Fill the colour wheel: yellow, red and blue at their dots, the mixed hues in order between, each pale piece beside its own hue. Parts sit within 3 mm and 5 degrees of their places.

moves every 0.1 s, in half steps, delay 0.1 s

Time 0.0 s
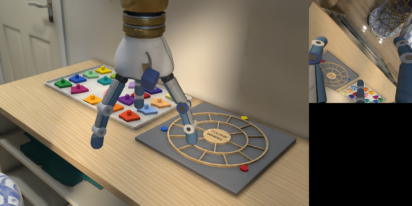C526 R495570374500600501408500539142t500418647i571541647m429541647e423489341

hold
R501498503
R502494514500502496500
R503484535500502491500
R503476562498504486500
R502470588500506482500
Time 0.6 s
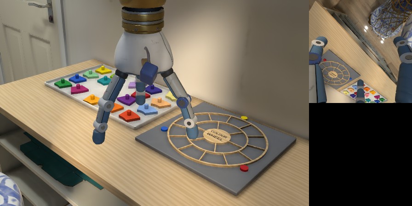C526 R496568378504600501408503540142t500418647i571541647m429541647e422489342

R496470612502506479500
R486474633504504478500e478490563
R472484653506504478500e477492574
R456500668509504482500e480498577
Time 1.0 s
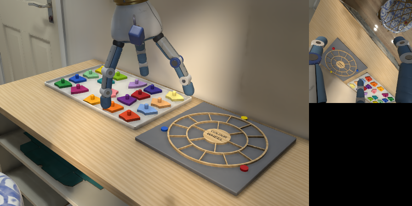C526 R495562401518598500412516544142t500418647i571541647m429541647e418486354

R436518676512502486500e484502579
R418536676513502491500e487506581
R402554668514502498500e493512579
R387570654517502506500e496516576
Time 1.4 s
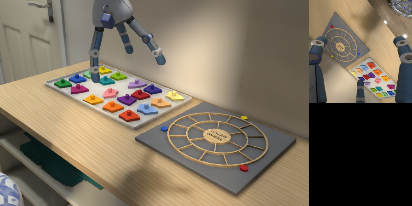C526 R482565438529596506415523547142t500418647i571541647m429541647e414487373

R378576634516502512500e500518569
R376576613514502516500e503520562
R380572590513502520500e508520553
R390562571510504520500e507518544
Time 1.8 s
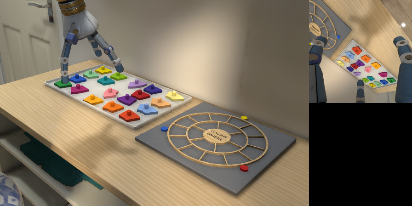C526 R456581468523596514415513551142t500418647i571541647m429541647e414491389

R406550550508504520500e507516535
R430536535505504516500e506512523
R457520519504502511500e506506514
R480508508e505502504
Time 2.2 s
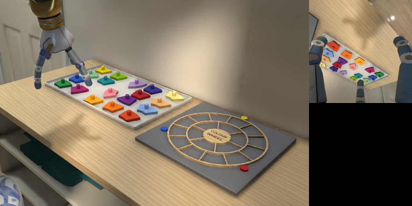C526 R435593480511598518416499555142t500418647i571541647m429541647e415495397

hold
hold
hold
B501503499
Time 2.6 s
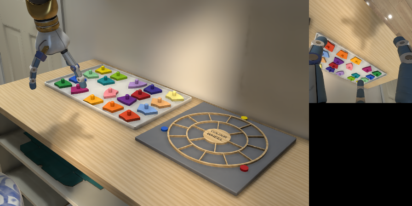C526 R433594481508598519416497555142t500418647i571541647m429541647e416495398

B505509495
B509518490
B514526486
B518534482
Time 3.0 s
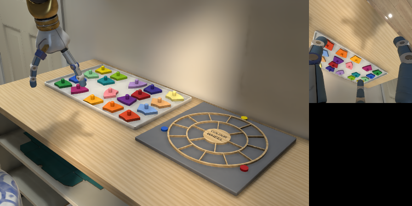C526 R432594485509598519417497556142t500418647i571541647m429541647e414495401

B521541479
B524547476
B527551473
B530555470
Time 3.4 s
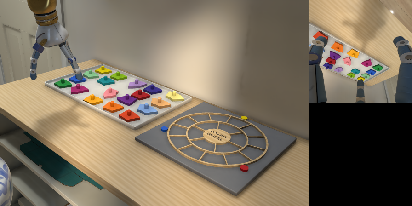C526 R428594499510598518421497562142t500418647i571541647m429541647e405495415

B531558469
B532561468
B533561467
B533560468
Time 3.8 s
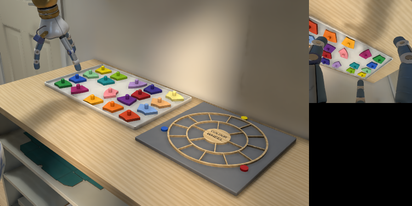C526 R425594519512598517428497569142t500418647i571541647m429541647e394495437

B531558469
B529555471
B527551473
B524546476
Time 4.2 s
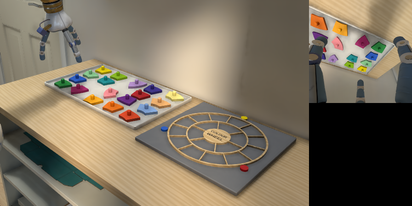C526 R423594539513598516434497575142t500418647i571541647m429541647e385495461

B521540478
B517533482
B513525487
B509517491
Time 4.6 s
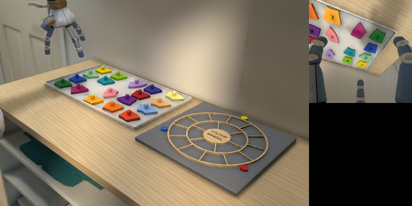C526 R424594552514598515439497579142t500418647i571541647m429541647e381495477

B505509495
hold
hold
hold
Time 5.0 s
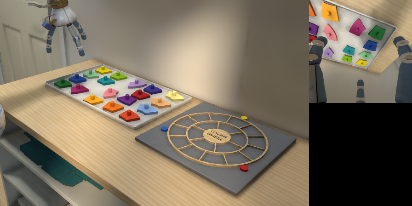C526 R424594554514598515440497580142t500418647i571541647m429541647e380495482

R500500500
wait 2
R501502503t500503500i497498500m503498500
R505506509t500509500i492496500m508496500
R511516523t500512500i490494500m510494500
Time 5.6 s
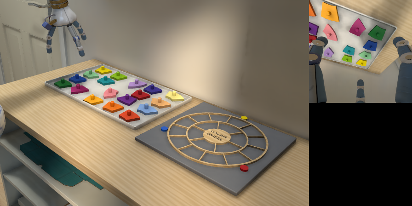C526 R424594555514598515440497580142t500420647i569540647m431540647e380495482

R517524537500502500500t500510500i491495500m509495500
R522534551t500507500i491495500m509495500
R525540557502502501500t500506500i491495500m509495500
R526542560t500505500i491495500m509495500
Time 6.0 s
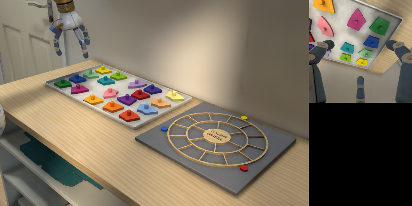C526 R428600564514598514441497581116t500433647i557533647m443533647e384500490

R528542561503504499500t500506500i491495500m509495500
R527540562503504499500t500507500i491494500m509494500
R528540561t500508500i491494500m509494500
R526538560503502499500t500508500i490494500m510494500
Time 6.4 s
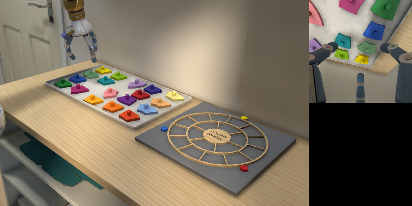C526 R434609577514598514443496582094t500441647i546526647m454526647e390511501

R527536562503504499500t500508500i490494500m510494500
R527526562t500508500i490494500m510494500
R526516560502502501500t500508500i489494500m511494500
R525506554503502499500t500510500i489494500m511494500
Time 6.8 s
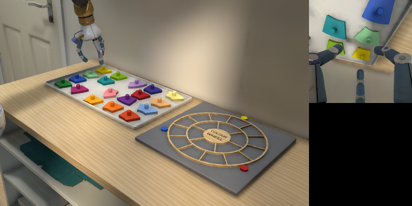C526 R440616590514598514444496583070t500451647i534519647m466519647e395526512

R523502549503502499500t500512500i488494500m511494500
R515506532t500512499i488494499m512494499
R509514518t500513499i493496499m507496499
R503516508t500513500i495497500m505497500
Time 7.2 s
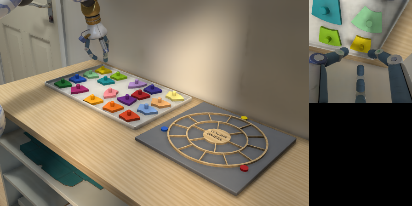C526 R444618599514598515445495584040t500465647i521512647m479512647e398540518

R501514503t500512500i497498500m504498500
R500508500t500505500i499499500m501499500
Rt500506497i489493495m511494495
R500498500t500502500i499499500m501499500
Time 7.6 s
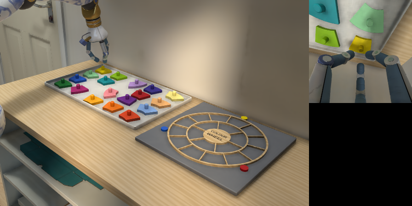C526 R444621600514598515445495583026t500477646i517510647m483510647e399543519

Rt500503500i497498499m503498499
R500500500t500509497i491495495m509495495
R500506500t500500501i503502501m497501501
R500512500t500499501
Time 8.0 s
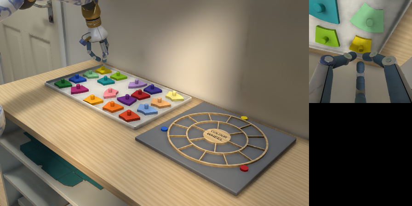C526 R444621600514598516445495583009t500484644i509505643m490506643e399543519

R501520498m493504504
R501526498
R500528500
R498526499
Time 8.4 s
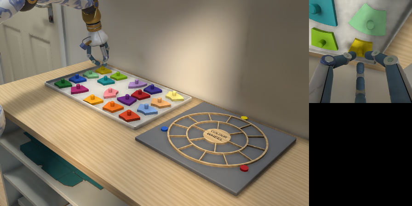C526 R444625600514598515445495584022t500481646i516509646m484509647e399545519

R498518499
R500512500t500502500i498499500m503499500
Rt500504500i496498500m505498500
Rt500504500m505497500
